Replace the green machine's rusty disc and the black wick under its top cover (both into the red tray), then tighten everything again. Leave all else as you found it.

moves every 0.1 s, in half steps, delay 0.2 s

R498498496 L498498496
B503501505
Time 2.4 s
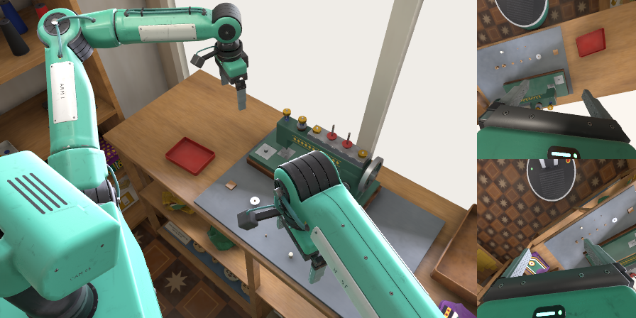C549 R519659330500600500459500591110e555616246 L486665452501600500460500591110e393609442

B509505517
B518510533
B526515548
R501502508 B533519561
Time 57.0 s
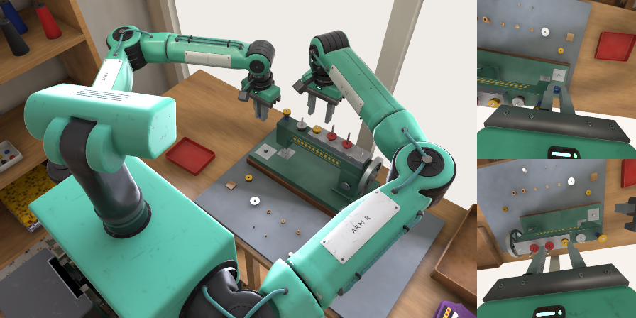C549 R545680444500600499425500566044e573634353 L503697461501600501426500567013e413640476

R469558560 L431592496e444542501
R487566530 L449600496e462542500
R501550506 L469606494
L485606494
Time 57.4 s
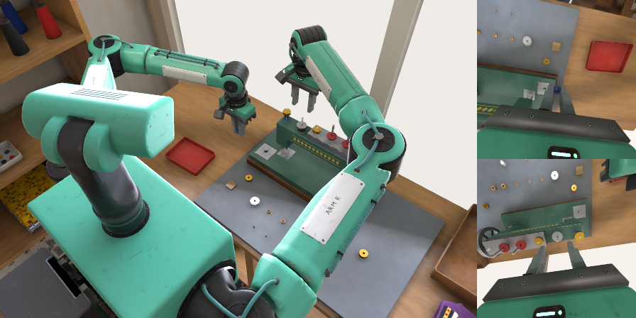C549 R536689460500600499424500566044e559638369 L486715461500600501426500567013e397646477

L489616495
L496612498e518548500
L498602498
R500500496 L500584496
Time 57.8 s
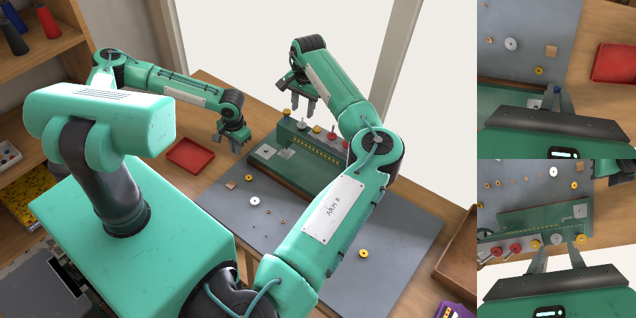C549 R537693461500600500425500566044e559641370 L483738461500600500426500567013e395657477

R502506496 L500564496
R500512496 L500550498500500500500
R500512496 L500536498
R500506496 L500526498
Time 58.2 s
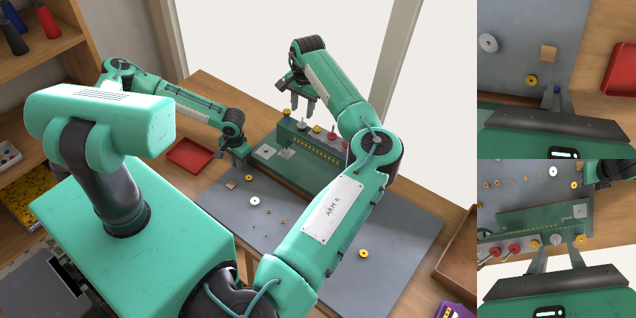C549 R537694461500600500424500566044e559642370 L483756461500600500425500567013e398666477

L500516496
L500508496
L500502496
hold
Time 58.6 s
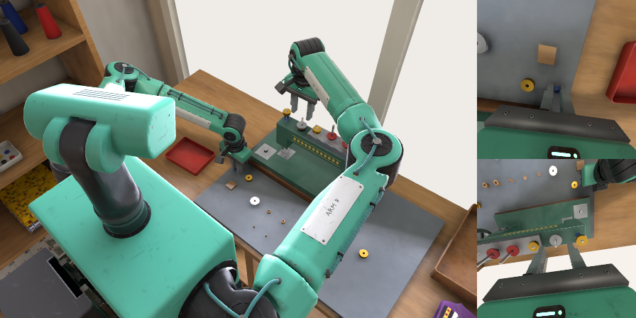C549 R537695461500600500424500566044e559642370 L483760461500600500425500567013e399668476

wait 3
R502498496
hold
hold
R502498496
hold
L500504496500500500517
hold
hold
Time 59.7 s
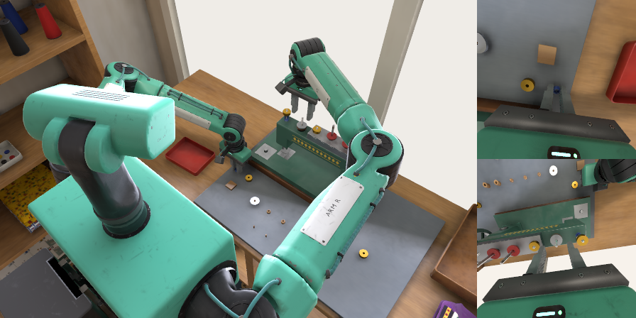C549 R537695461500600500424500566044e559643370 L483760461500600500426500567013e399668476

hold
R500500496 L500496498
R502512498 L500488498
R506528497 L502480498
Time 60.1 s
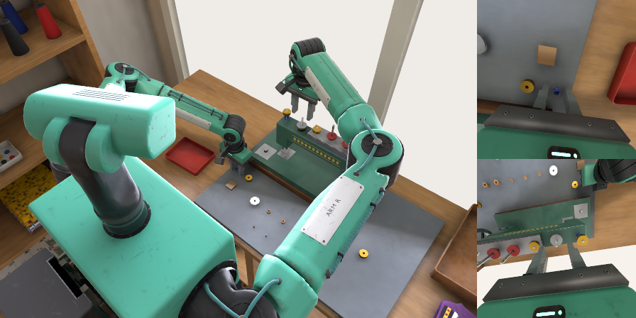C549 R537695461500600500424500566044e559643370 L483761461500600500426500567030e399669476

R504540498 L502470498e500484502
R502542496 L500464498e498482502
R500536496 L500474498e500486502
R500528496
